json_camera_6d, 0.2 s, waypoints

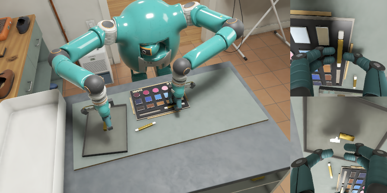R -158 115 998, 10 67 74, -37 -66 65, 22, tips 0 -20 129, 12 19 131, -12 19 131. L 137 42 1098, -4 69 72, 22 71 -67, 16, tips 0 18 129, 12 -15 130, -12 -16 130. Base. Camera 877, -10 -67 -74
{"right": {"position": [-0.158, 0.115, 0.998], "rotation": [-0.923, 0.338, -0.185, -0.373, -0.661, 0.652], "gripper": 0.022, "thumb": [0.000, -0.020, 0.129], "index": [0.012, 0.019, 0.131], "middle": [-0.012, 0.019, 0.131]}, "left": {"position": [0.137, 0.042, 1.098], "rotation": [0.975, -0.132, 0.180, 0.220, 0.712, -0.667], "gripper": 0.016, "thumb": [0.000, 0.018, 0.129], "index": [0.012, -0.015, 0.130], "middle": [-0.012, -0.016, 0.130]}, "base": [0.000, 0.000, 0.000]}

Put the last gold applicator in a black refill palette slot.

{"right": {"position": [-0.129, 0.113, 0.996], "rotation": [-0.923, 0.337, -0.184, -0.371, -0.660, 0.653], "gripper": 0.023, "thumb": [0.000, -0.020, 0.130], "index": [0.012, 0.019, 0.131], "middle": [-0.012, 0.020, 0.131]}, "left": {"position": [0.136, 0.035, 1.090], "rotation": [0.975, -0.132, 0.181, 0.220, 0.712, -0.666], "gripper": 0.017, "thumb": [0.000, 0.017, 0.129], "index": [0.012, -0.017, 0.130], "middle": [-0.012, -0.016, 0.130]}, "base": [0.000, 0.000, 0.000]}
